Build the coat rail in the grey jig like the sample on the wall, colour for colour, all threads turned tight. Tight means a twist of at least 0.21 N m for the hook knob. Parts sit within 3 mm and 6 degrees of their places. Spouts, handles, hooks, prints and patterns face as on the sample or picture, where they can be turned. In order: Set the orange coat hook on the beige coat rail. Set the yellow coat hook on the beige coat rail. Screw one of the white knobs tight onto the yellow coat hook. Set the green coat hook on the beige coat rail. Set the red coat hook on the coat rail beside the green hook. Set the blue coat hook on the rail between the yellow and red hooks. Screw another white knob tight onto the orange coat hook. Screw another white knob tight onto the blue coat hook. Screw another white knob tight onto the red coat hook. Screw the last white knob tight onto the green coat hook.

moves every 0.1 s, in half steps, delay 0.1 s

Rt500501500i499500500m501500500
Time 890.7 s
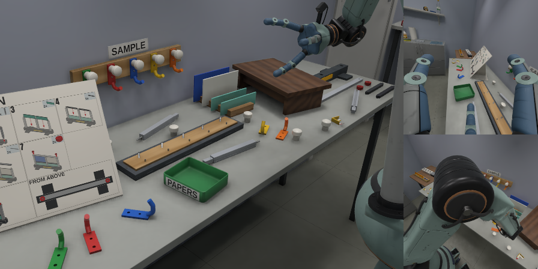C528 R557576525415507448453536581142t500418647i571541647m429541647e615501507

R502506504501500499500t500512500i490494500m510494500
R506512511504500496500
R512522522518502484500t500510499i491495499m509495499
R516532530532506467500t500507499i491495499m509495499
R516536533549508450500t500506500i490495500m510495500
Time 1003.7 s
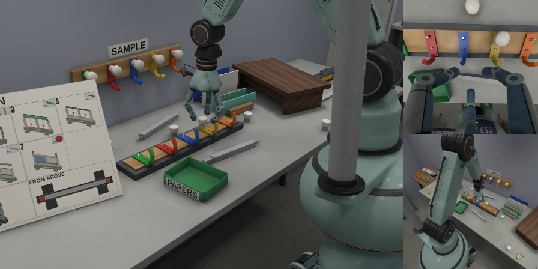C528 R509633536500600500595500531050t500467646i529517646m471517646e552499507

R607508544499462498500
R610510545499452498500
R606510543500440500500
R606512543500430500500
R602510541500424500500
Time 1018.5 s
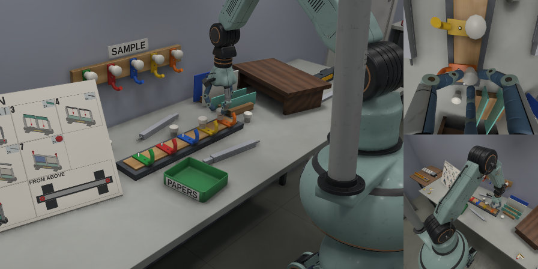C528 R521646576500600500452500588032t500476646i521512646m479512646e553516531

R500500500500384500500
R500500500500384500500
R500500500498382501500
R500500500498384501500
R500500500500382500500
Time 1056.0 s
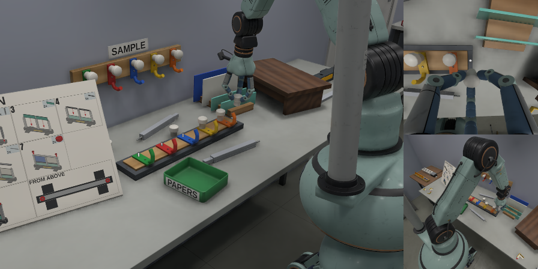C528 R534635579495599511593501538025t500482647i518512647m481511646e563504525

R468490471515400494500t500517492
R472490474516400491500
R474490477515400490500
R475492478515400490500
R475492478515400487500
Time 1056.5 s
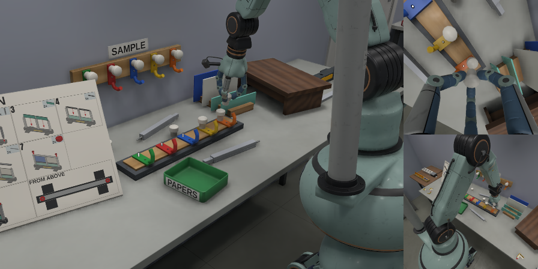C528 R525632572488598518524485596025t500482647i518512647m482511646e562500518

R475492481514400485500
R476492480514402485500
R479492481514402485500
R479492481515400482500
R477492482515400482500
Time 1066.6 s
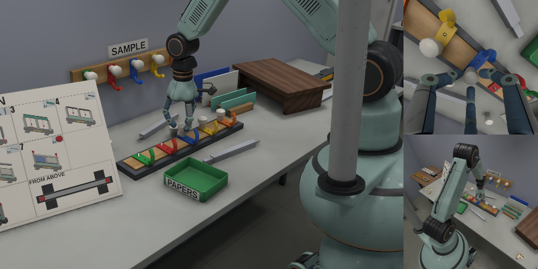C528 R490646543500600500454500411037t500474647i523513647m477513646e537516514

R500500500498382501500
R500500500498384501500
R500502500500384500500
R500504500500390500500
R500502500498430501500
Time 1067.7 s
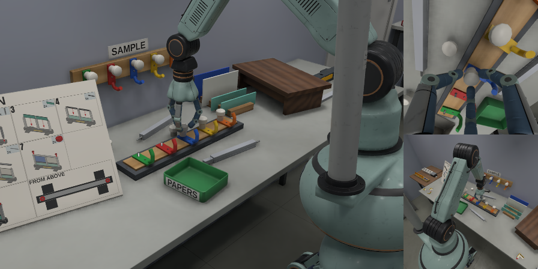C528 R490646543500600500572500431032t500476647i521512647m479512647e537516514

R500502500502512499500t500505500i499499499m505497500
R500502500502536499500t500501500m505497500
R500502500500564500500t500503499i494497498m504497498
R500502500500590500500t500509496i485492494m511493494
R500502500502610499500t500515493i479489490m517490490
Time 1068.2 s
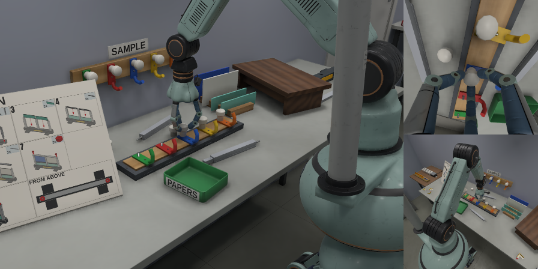C528 R490646543500600500544500410027t500479647i520511647m482511647e537516514

R500502500502618499500t500516492i478489488m518489489
R500500500500618500500t500516492i478489488m519489489
R499500498500620500500
R499500498502620499500
R499500498502622499500
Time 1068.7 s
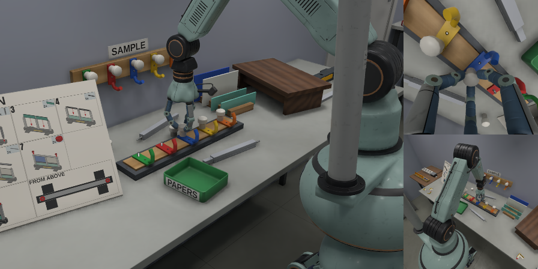C528 R491647543500600500440500420025t500480646i519510646m483510646e537516514

R499500498502618499500
R499500498502618499500
R497500500501620502500
R497500500501620502500
R497500500502620499500
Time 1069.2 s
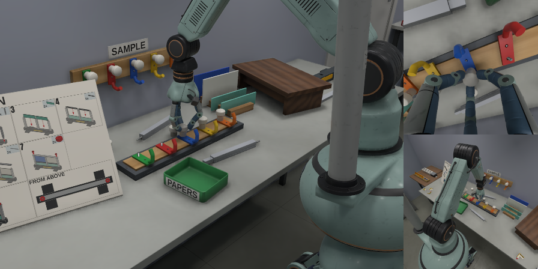C528 R491647543500600500402500520025t500480646i518510646m482509646e537516514

R497500500502618499500
R497500500500618500500
R497500500501620502500
R497500500503622500500
R497500500502620499500
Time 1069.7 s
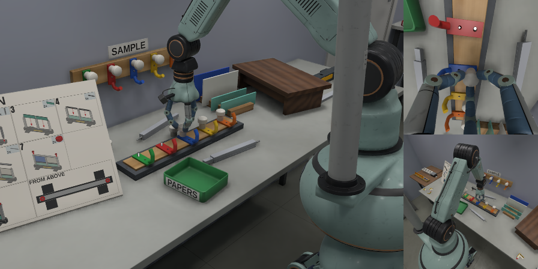C528 R491647543500600500475500597025t500480646i518510646m482509646e537516514

R497500500500618500500
R498500501500620500500i481488489
R498500501502620499500
R498500501502622499500
R498500501502612499500
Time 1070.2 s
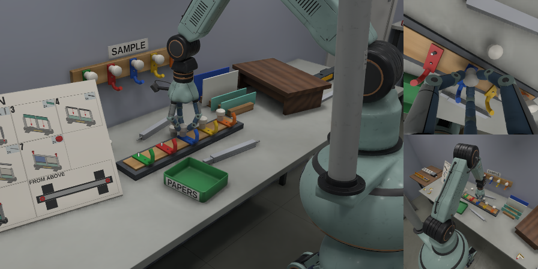C528 R491647543500600500576500565025t500480646i518510646m482510646e537516514

R498500501500570500500
R498500501500524500500
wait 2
Rt500512495i485491493m516492492
R498498501t500504499i495497498m506497498
R498498501501494502500t500499500i501500500m499500500
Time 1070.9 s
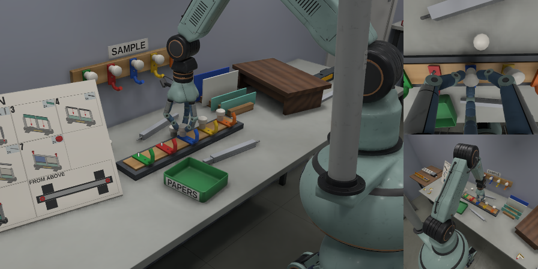C528 R491647543500600500596500527025t500480646i518510646m482510646e537516514

R500498500501482502500t500497500i502501500m497501500
R500496500500456500500t500496499i504502499m497502499
R500496500499428498500t500497500
R500498500500402500500t500498500i502501500
R500500500498388501500m499501500
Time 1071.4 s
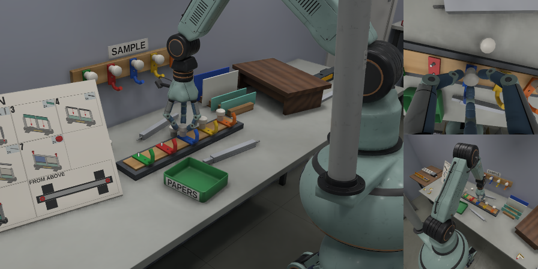C528 R490646543500600500583500555033t500476646i522513646m478512646e537516514

R500500500498384501500t500499500
R500500500498380501500t500499500
R500500500500382500500
R500500500500382500500t500499500
R500500500499380498500
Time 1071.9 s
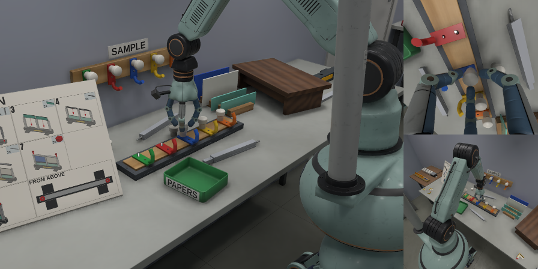C528 R490646543500600500491500600036t500474646i522513646m477513646e537515514

R500500500497382500500
R500500500498382501500
R500500500498380501500
R500500500500382500500
R500500500500382500500
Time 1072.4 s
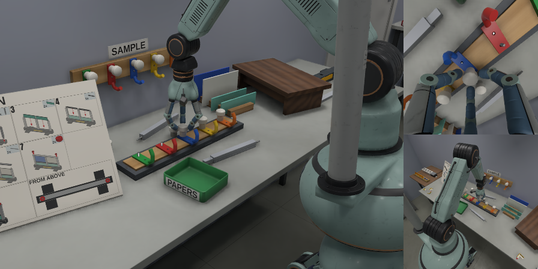C528 R490646543500600500406500535036t500474646i522513646m477513646e537516514

R500500500500380500500
R500500500498382501500
R500500500498380501500
R500500500500382500500
R500500500500380500500
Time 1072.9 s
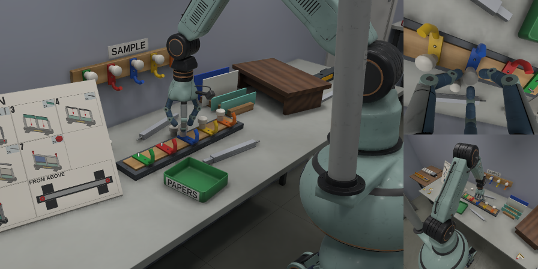C528 R490646543500600500426500432036t500474646i522513646m477513646e537516514

R500500500500380500500
R500500500500382500500
R500500500500382500500
R500502500498380501500
R500502500498388501500
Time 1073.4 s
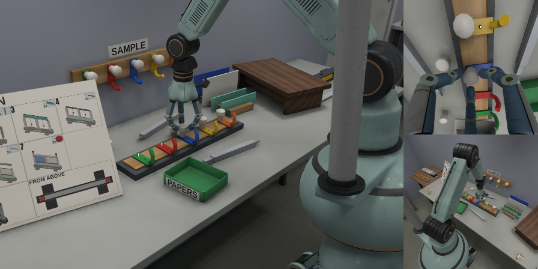C528 R490646543500600501528501404036t500474646i522513646m477513646e537515514

R500502500500430500500
R500502500500476500500
R500500500500496500500
hold
R500500500t500504500i496498500m504498500
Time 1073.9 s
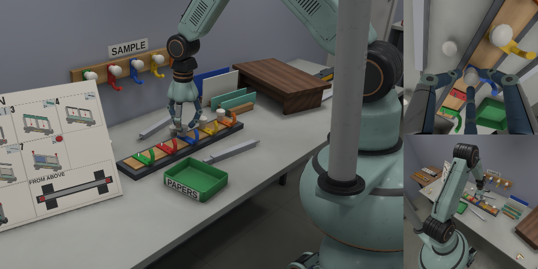C528 R490646543500600500573500432036t500474646i522513646m477513646e537516514

R500502500
Rt500504500i496498500
R500502500500504500500t500504500i501500500m504498500
R500502500500512500500t500504501i501500500
R500502500500536500500t500499500i498499499m501500500
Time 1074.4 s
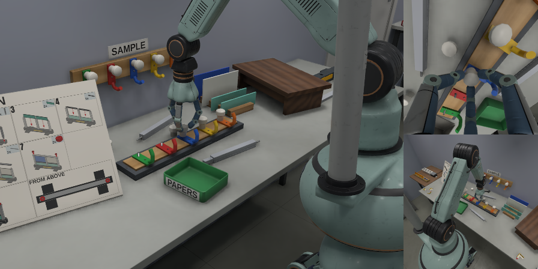C528 R490647543500600500572501430029t500479646i521512647m481511647e537516514

R500502500500564500500t500505497i489494495m507495496
R500502500500592500500t500511494i482490491m514491492
R500500500502608499500t500512495
R500500500502618499500t500513495i482491492m515491492
R500500500500622500500t500514494i481490491m517490491
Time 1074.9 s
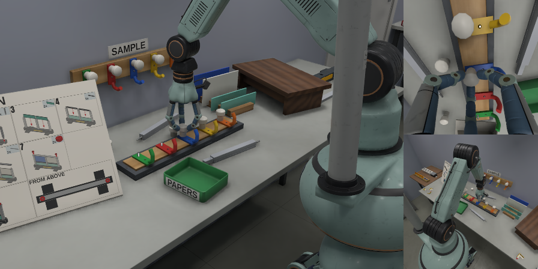C528 R490647543500600501504501400025t500480646i519510646m483510646e537516514

R500500500500622500500t500515493i480490490m518489490
R500500500502618499500
R499500498502620499500
R499500498500620500500
R499500498500618500500
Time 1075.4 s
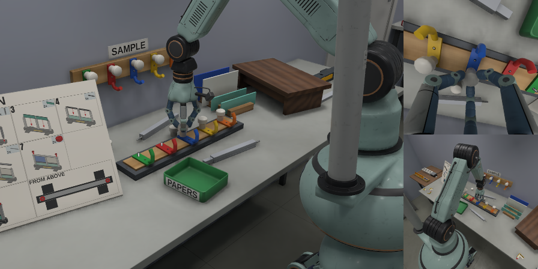C528 R491647543501600500411501454025t500479646i518510646m483509646e536516514

R499500498500620500500
R499500498502622499500
R497500500502620499500
R497500500503620500500
R497500500501620502500
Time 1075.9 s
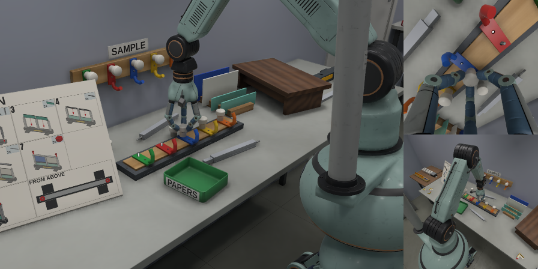C528 R491647543501600500420501559025t500479646i518510646m482509646e536516515

R497500500500620500500
R497500500500620500500
R497500500502620499500
R497500500502620499500
R497500500503620500500
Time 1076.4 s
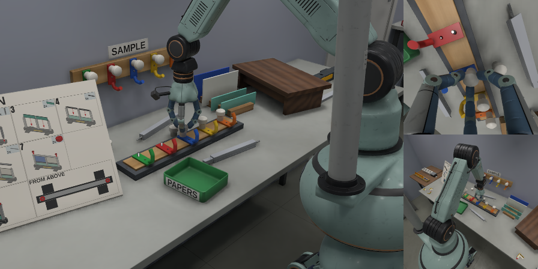C528 R491647543500600499519500598025t500480646i517511646m482509646e537516515

R497500500503620500500i483488490m520491489
R498500501500620500500
R498500501500614500500
R498500501502570499500
hold
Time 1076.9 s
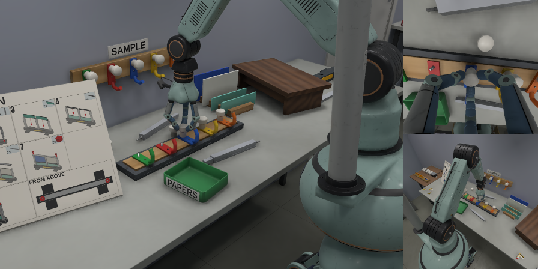C528 R491647543500600500595500533025t500480646i518510646m482510646e537516515

R498500501501504502500
hold
hold
Rt500511495i486491493m515492493
R498498501500498500500t500504498i495497498m505497498
R498498501500492500500t500499500i501500500m499500500
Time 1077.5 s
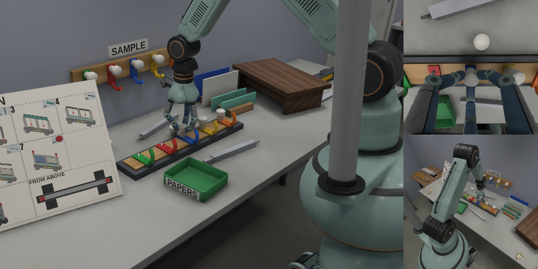C528 R491647543499600500596500528025t500480646i518511646m482510646e537516514

R498498501500482500500t500497500i503501500m497502500
R498496501500458500500t500496500i503501500
R500496500500430500500
R500498500498404501500t500499500
R500498500497388500500
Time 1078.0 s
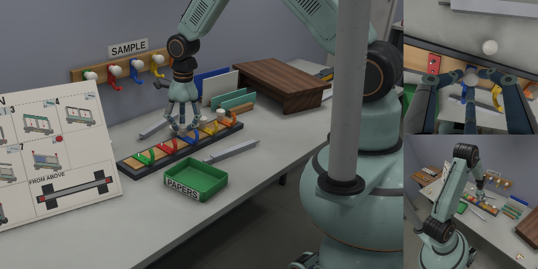C528 R490646543499600500577500563033t500475646i522512646m479512646e537516514

R500500500499382498500
R500500500500382500500
R500500500498380501500
R500500500498380501500
R500500500498380501500m499500500
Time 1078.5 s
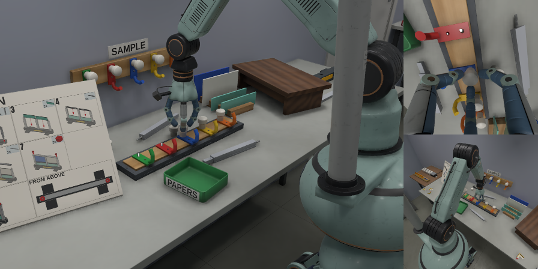C528 R490646543500600500479500598033t500476646i522512646m479512646e537516514

R500500500498382501500t500499500m499501500
R500500500500380500500t500498500i501501500
R500500500500382500500m499501500
R500500500500382500500
R500500500500382500500t500499501
